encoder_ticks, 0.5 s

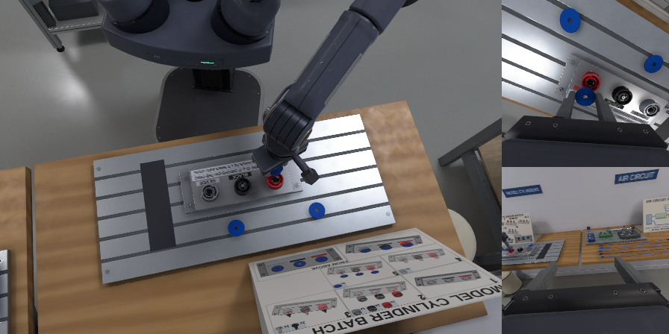R joints 91 1 -4 108 63 97 47, 237 -497 274, 91 30 -30, 31 -95 -2, 110. L joints 38 40 47 99 125 -66 70, 474 263 65, 0 0 -100, 61 -79 0, 38. Torso joints 536. Base. Camera 759 202 876, -32 1 -95, -10 99 4
3085,2058,2003,3276,2770,3153,2577,110,2480,2508,2586,3172,3471,1296,2841,38,536,0,0,2048

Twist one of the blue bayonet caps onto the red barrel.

3085,2058,2003,3276,2770,3153,2577,110,2463,2517,2583,3164,3469,1294,2851,29,535,0,0,2048
